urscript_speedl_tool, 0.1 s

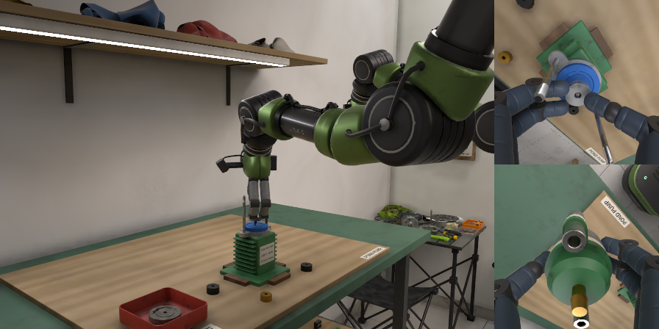R 300 117 1173, 0 100 0, 14 0 -99, 49, tips 0 -33 145, 12 33 146, -12 33 147. L 19 227 916, -1 100 3, -14 -3 99, 14, tips 0 16 130, 12 -16 131, -12 -15 131. Base. Camera 366, 0 12 99, 100 0 0

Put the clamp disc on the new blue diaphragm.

speedl(in_tool([0.000, 0.000, 0.000, 0.00, 0.00, 0.00]), a=5) # right
rq_move(187) # right
set_thumb([0.000, 0.000, 0.000]) # right
set_index([0.000, 0.000, 0.000]) # right
set_middle([0.000, 0.000, 0.000]) # right
speedl(in_tool([-0.004, 0.000, 0.020, 0.00, 0.00, 0.00]), a=5) # left
rq_move(255) # left
set_thumb([0.000, 0.000, 0.000]) # left
set_index([0.000, 0.000, 0.000]) # left
set_middle([0.000, 0.000, 0.000]) # left
set_base([0.000, 0.000, 0.00])
